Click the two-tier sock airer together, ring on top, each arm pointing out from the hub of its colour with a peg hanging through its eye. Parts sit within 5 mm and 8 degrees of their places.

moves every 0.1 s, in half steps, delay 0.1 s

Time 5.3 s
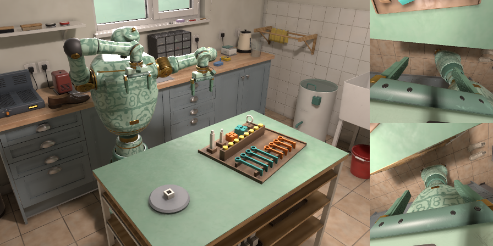C527 R438649633501600500413501451110e374582599 L523666666500600500412500452110e538627734

hold
B501500501
B504500502
R500500500 L500500500 B508499504
B512499506
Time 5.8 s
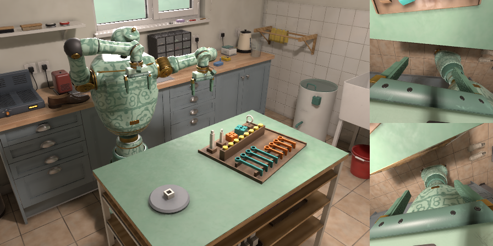C527 R439649633501600500413501450110e375582599 L523666666500600500412500452110e538627734

B516499508
B520499511
B523499512
B524499513
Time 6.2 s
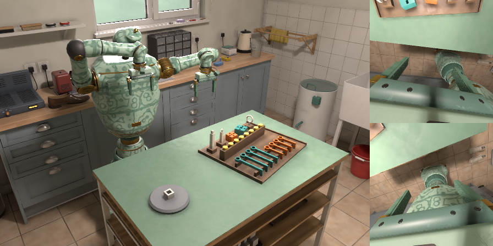C527 R444649627501600500415501448110e380582592 L528666662500600500414500449110e540628731

B526499514
B528499514
B528499515
B528499515
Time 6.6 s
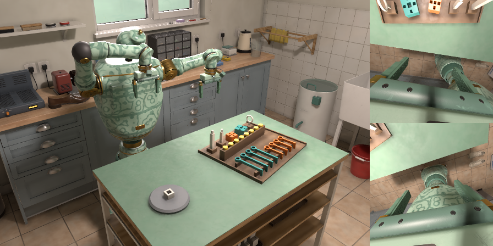C527 R452649618501600500417501444110e390582581 L535666657500600500416500445110e543628727

B528499514
B526499513
B524498513
B521498512
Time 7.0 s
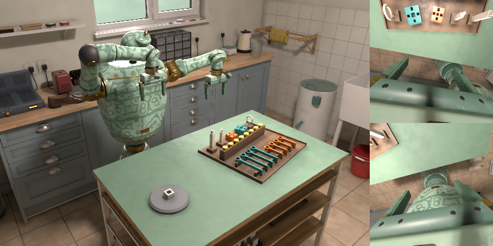C527 R461649609501600500420501441110e400582569 L542666652500600500419500442110e548628722

B518499509
B515500507
B511500506
B507499504
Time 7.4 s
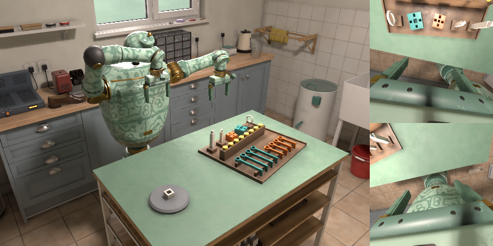C527 R467649604501600500421501438110e408582562 L546666649500600500420500440110e550628719

hold
hold
hold
hold
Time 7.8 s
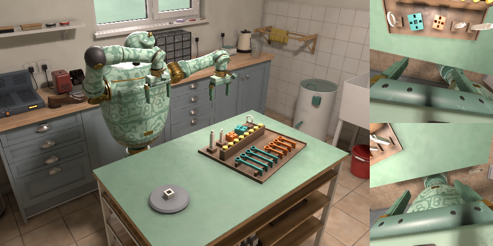C527 R468649603501600500421501438110e409582560 L547666649500600500421500439110e551628718

hold
hold
hold
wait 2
R501506488500500500460
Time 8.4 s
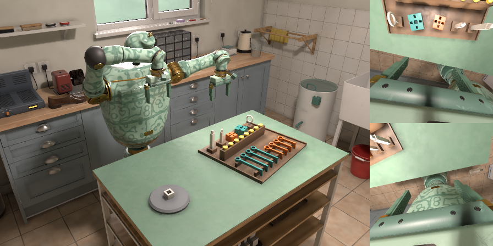C527 R468649603501600500421501438110e409582560 L547666649500600500421500439110e551628718

R502514472500500500460
R507526446500500500460
R511540420500500500483
R512548402500502500500
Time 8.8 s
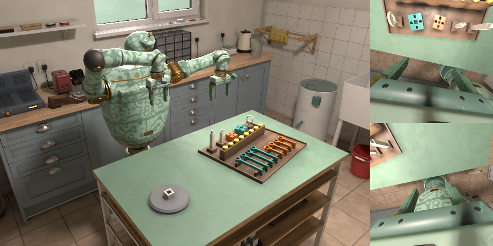C527 R469652597501600500422501438068e408585556 L547666649500600500421500439110e551628718

R514552395
R515554391
R513556388
R513556388
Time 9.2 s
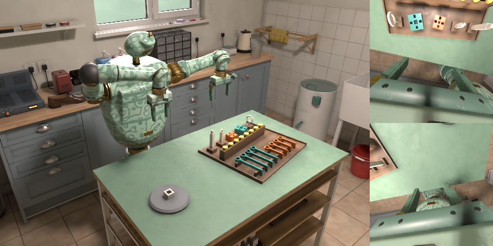C527 R472663574500600501421501439060e405597545 L547666649500600500421500439110e551628718

R515554389498502500500
R515554389
R515554389
R515556389
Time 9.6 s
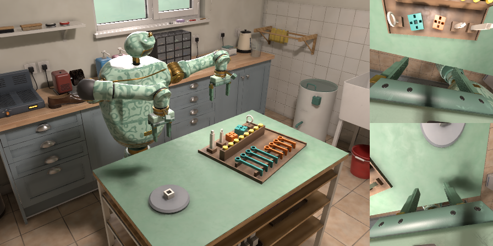C527 R475676549500600501421500439060e404610538 L547666649500600500421500439110e551628718

R515556389500502500500
R515554389
R515554391
R516554395
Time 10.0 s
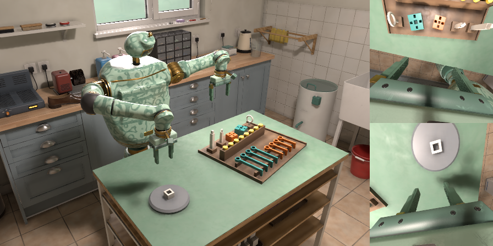C527 R478687528499600501420500440060e407623534 L547666649500600500421500439110e551628718

R514554405
R510550435
R505544466
R503530486
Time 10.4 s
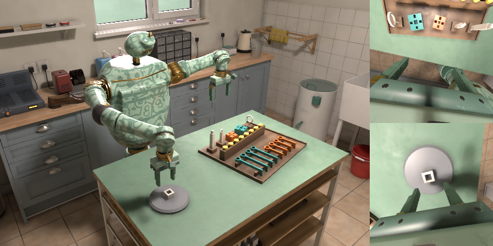C527 R481700506499600502420500440060e417636536 L547666649500600500421500439110e551628718

R503516496
R502508500498502500500
R502504502
R500502502
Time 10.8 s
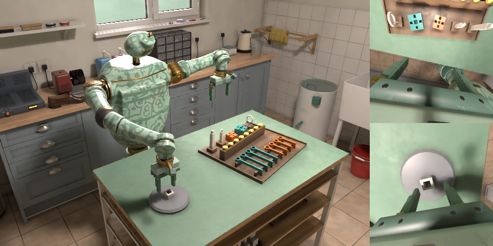C527 R482706503500600500420500440060e418639536 L547666649500600500421500439110e551628718

hold
hold
hold
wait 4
R506506501500496498500
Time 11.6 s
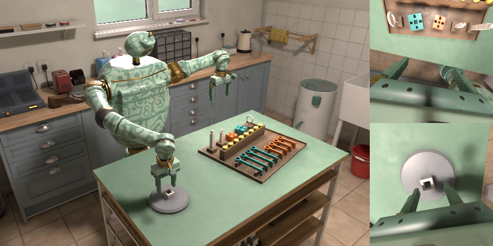C527 R482706503500600500420500441060e418639536 L547666649500600500421500439110e551628718

R512518502498494498500
R512534502498496498500
R508544502500496498500
R506538501
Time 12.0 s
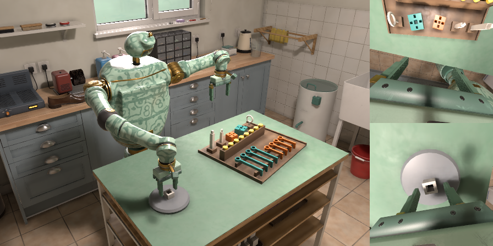C527 R484712504501600500422501438060e420642537 L547666649500600500421500439110e551628718

R502526500
R500512500
hold
hold
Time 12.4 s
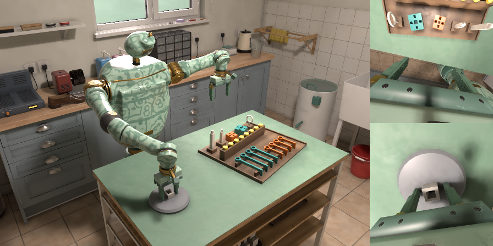C527 R485717504501600500422501437060e422646538 L547666649500600500421500439110e551628718

R498498502498500500460
R498500502498500500460
R500500500500500500460
R500500500500500500490
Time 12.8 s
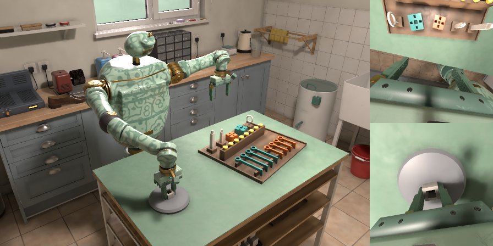C527 R485717504502600499422501437034e421646538 L547666649500600500421500439110e551628718

R500500500500500500490
R500500500500500500490
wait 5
R499500504
R499500512
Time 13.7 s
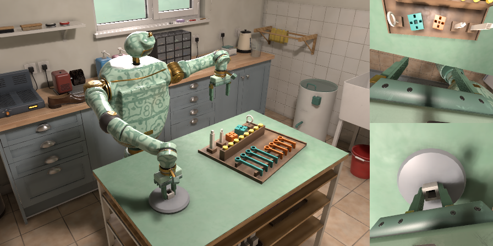C527 R485717504502600499422501437034e421646538 L547666649500600500421500439110e551628718

R499500524
R500500541
R499500561e486482491
R499500571
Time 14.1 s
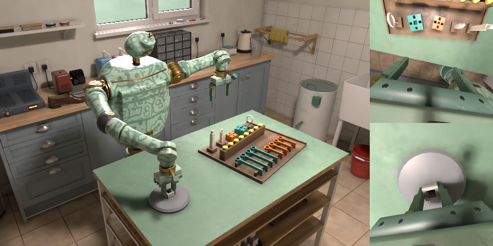C527 R484717506502600498421500438034e418644536 L547666648500600500421500439110e551628718

R501500574
R499500571
R499500571
R499500573
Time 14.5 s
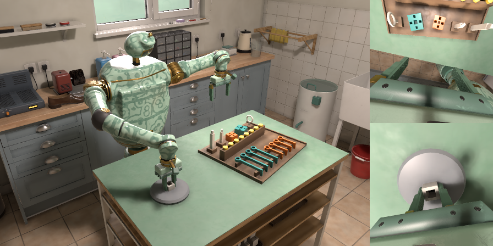C527 R484717519503600497421500438034e414640535 L547666648500600500421500439110e551628718

R499500573
R499500573
R499500573
R499500573
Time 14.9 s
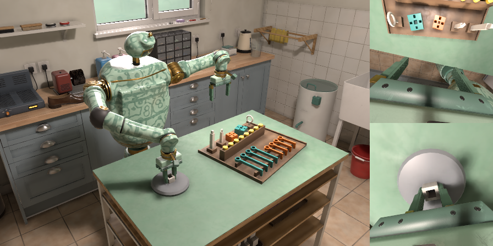C527 R484717532503600497422501438034e413638535 L547666648500600500421500439110e551628718

R499500573
R499500573505498503500
R499500573
R499500571
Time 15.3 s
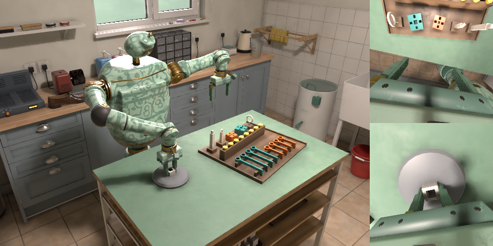C527 R484717543503600497421501438034e415635535 L547666648500600500421500439110e551628718

R499500563
R497500553
R498500540
R498500530
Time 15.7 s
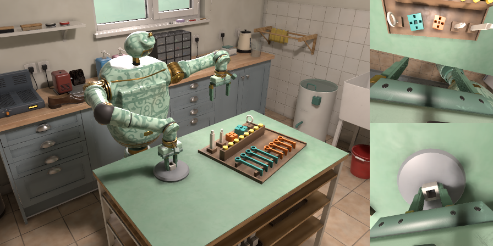C527 R484717555503600498421501438034e418634536 L547666648500600500421500439110e551628718

R497500524
hold
hold
hold
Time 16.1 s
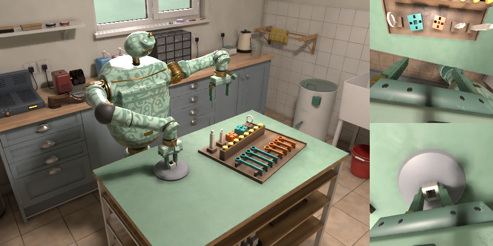C527 R484717557503600498421501438034e418634537 L547666648500600500421500439110e551628718

R498500520504498503526 L496502491500500500460
L492506472500498500460
L485512446498494500460e517470450
R498496502 L478520418498492500460
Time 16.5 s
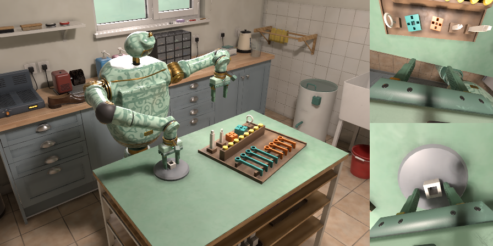C527 R484717560502600499422501438060e419634537 L546667644500600501421500438070e552625715

R498490498 L475526395500492500468
R500478500 L472526382498492500500
R500456500 L468526381496490499500
R500436502 L467528383496490499500
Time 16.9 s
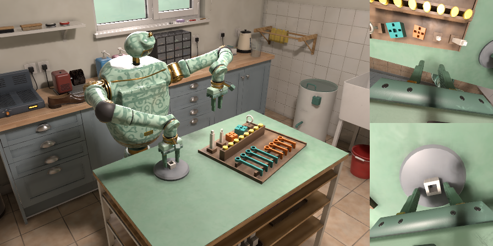C527 R484713559502600499422501438060e419632537 L540673621500600501426501433036e556615694

R498422502 L470530388496492499500
R494418499 L474532399496492501500
R477414493502500500500 L481536433498494502500
R455416489 L491538465
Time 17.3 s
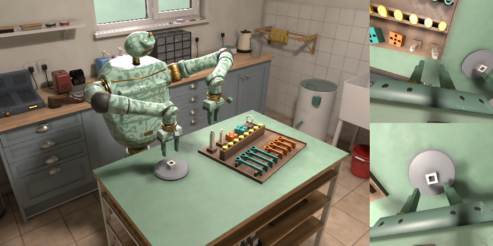C527 R483696559502600499422501438060e416622538 L535680598500600501430500428036e554612668

R430426483 L497528487
R409438477 L498516498
R398452470 L498508502
R392462469 L498506500
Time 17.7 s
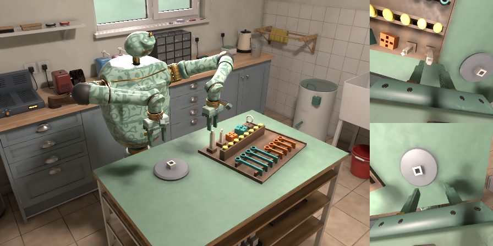C527 R466681554502600499422501438060e399612536 L534685595500600501430500428036e554615662

R390470469502498502500
R388472468
R388474470 L500500502
R390474471
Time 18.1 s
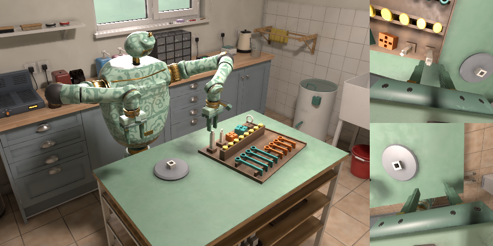C527 R445674547502600500422502437060e372612536 L534686595500600500431500428036e554616662

R390474469
R390476469501500504500
R392476469
R398476470
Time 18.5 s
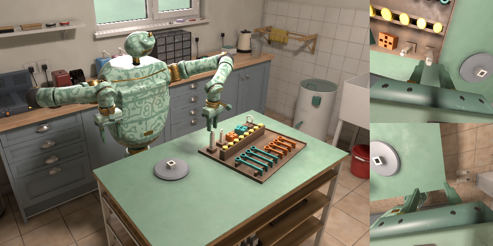C527 R418668539502600500422501437060e347620544 L534686595500600500431500428036e554616662

R412480473
R431484479
R452490486
R471494490
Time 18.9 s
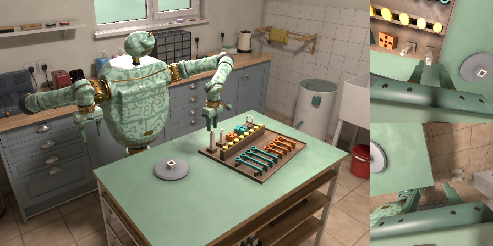C527 R400663534501600500422501438060e333631552 L534686595500600500431500428036e554616662

R487498495
R496500499500500502500
R498500500
hold
L500500502
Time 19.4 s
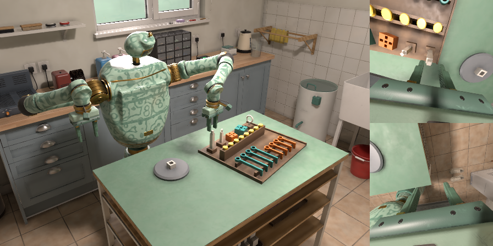C527 R397663533500600500422500438060e332633553 L534686595500600500431500428036e554616662

L503506505
L506518509500498498500
L505536507
L502550502
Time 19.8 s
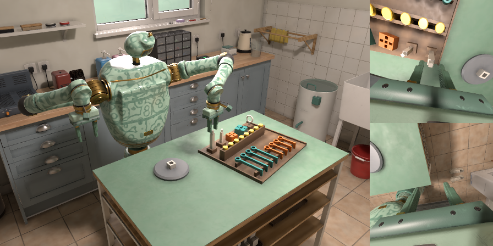C527 R397663533500600500422500438060e332633553 L535689596501600501431501428036e555617663

L500558500
L500556500
L500546502
L498536502
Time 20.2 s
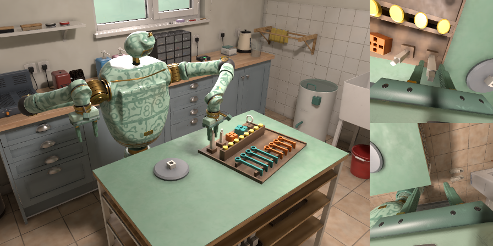C527 R397663533500600500422500438060e332633553 L535702596500600501431501427036e556624661

L498520500
L500506500500500500464
hold
L500500502
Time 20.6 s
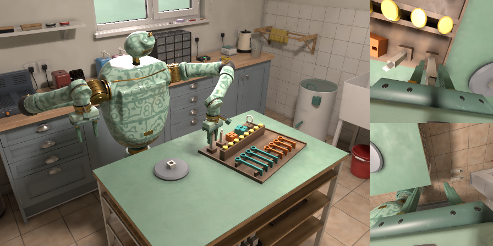C527 R397663533500600500422500438060e332633553 L535706596500600501431501427019e556627660

hold
L500496502
L500484502
L498468500
L495450497
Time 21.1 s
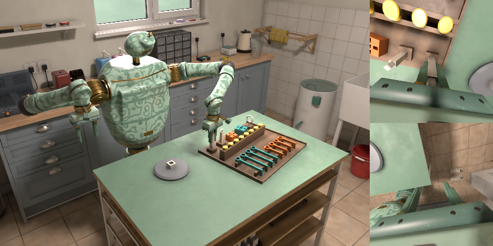C527 R397663533500600500422500438060e332633553 L535704596501600501431501427017e556626660

L484440488500502500500
L456448468500504500500
L426462446500506500500
L407476429500508500500
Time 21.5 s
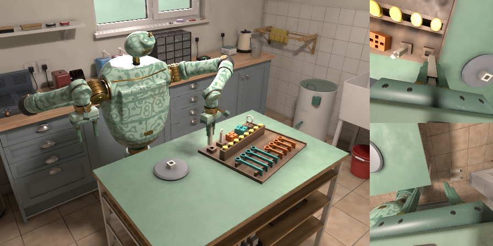C527 R398663533500600500422500438060e332633553 L530693593501600500430501428017e554619657

L398484423500508502500
L396488423500508502500
L395488425498510502500
L402492430498508502500
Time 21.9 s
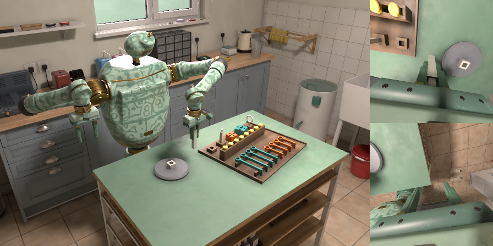C527 R397663533500600500422500438060e332633553 L509689576500600501426501433017e541616636

L415498437498508502500
L444514457
L472526478498502500500
L491524492
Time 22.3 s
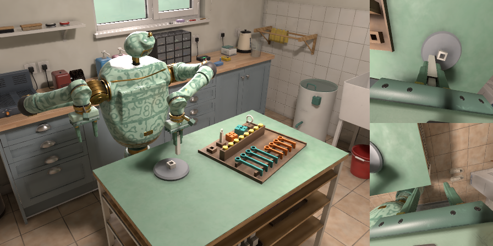C527 R397663533500600500422500438060e332633553 L491689563500600501422501437017e527617622

L498516498
L500510500
L502506502
L502502502
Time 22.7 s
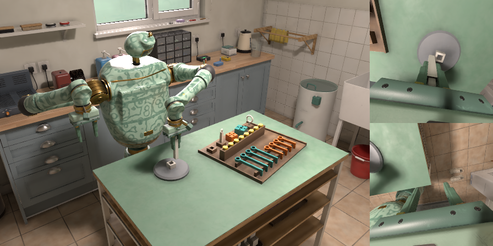C527 R397663533500600500422500438060e332633553 L489693562500600501422501437017e526620620

hold
hold
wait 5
L495500497
L488500491500502500500
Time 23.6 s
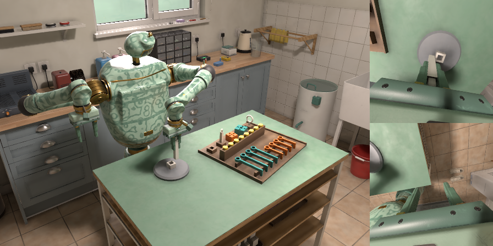C527 R397663533500600500422500438060e332633553 L490694562500600500422501437017e526620620

L479500483
L474500478500502502500
L479500483498502502500
L486500489498502500500
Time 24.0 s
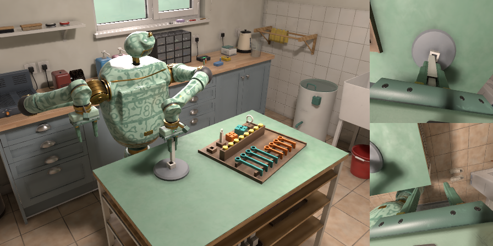C527 R397663533500600500422500438060e332633553 L486694558500600501421500438017e522622617

hold
L498498500
hold
hold
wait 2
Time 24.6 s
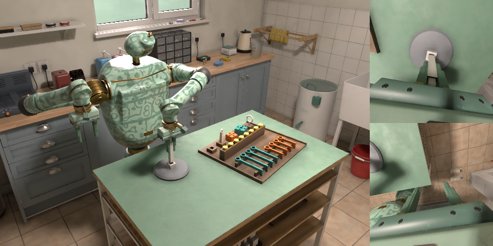C527 R397663533500600500422500438060e332633553 L484694556500600500421500439017e520622616

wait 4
L500504500
L500508500
L500508500
L500508500
L500508500
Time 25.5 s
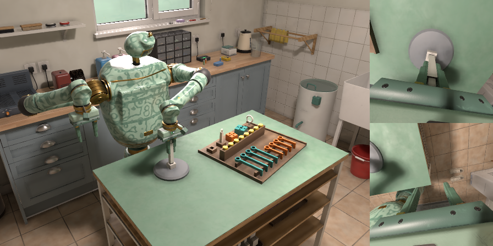C527 R397663533500600500422500438060e332633553 L484696556500600500421500439017e520623616

L500510502
L500512502
L500514500
L500508500
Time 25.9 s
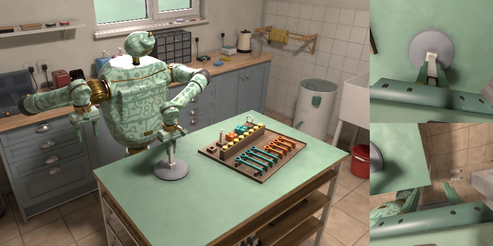C527 R397663533500600500422500438060e332633553 L484698556500600500421500439017e520625615

hold
hold
hold
L500514500
